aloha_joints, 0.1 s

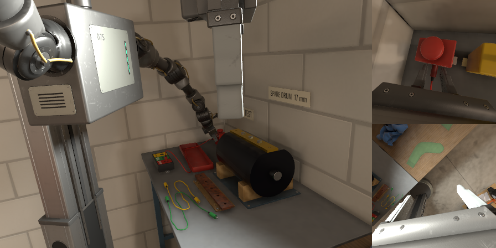R joints -34 136 37 105 -73 34 138, 476 -417 534, 0 0 -100, 0 -100 0, 110. L joints 29 73 -91 57 -13 -14 108, 304 825 58, 21 48 -85, 46 -82 -35, 32. Torso joints 937. Base. Camera 486 -689 577, -22 94 -26, 97 21 -9
[0.506, 1.267, -1.589, 0.995, -0.220, -0.237, 1.882, 0.29, -0.586, 2.369, 0.653, 1.833, -1.281, 0.587, 2.401, 1.00, 0.937, 0.000, 0.000, 0.000]

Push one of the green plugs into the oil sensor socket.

[0.509, 1.288, -1.587, 1.035, -0.225, -0.256, 1.884, 0.29, -0.586, 2.369, 0.653, 1.833, -1.281, 0.587, 2.402, 1.00, 0.937, 0.000, 0.000, 0.000]
